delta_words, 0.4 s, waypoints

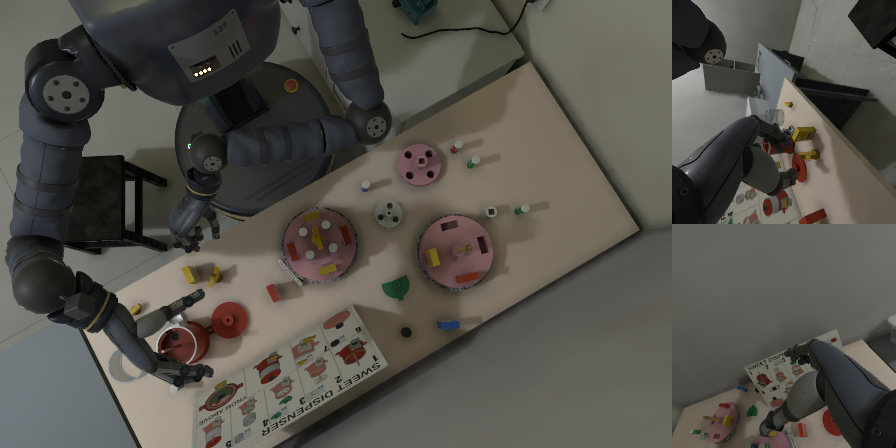R -205 790 -66, 82 54 17, 8 18 -98, 96, tips 15 -12 123, 21 106 124, 4 106 125, -13 107 122, -28 104 102. L -278 1078 107, 27 80 -54, 90 -1 43, 31, tips 15 -24 124, 24 -70 126, 6 -70 125, -10 -41 66, -21 -39 59. Camera 1201, 0 99 13, 100 0 0

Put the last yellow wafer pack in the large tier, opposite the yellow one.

R right 0 L left 58 down 29 near 57 ccw 2 close 1t500499501i500499500m500501500r500500500l500500499
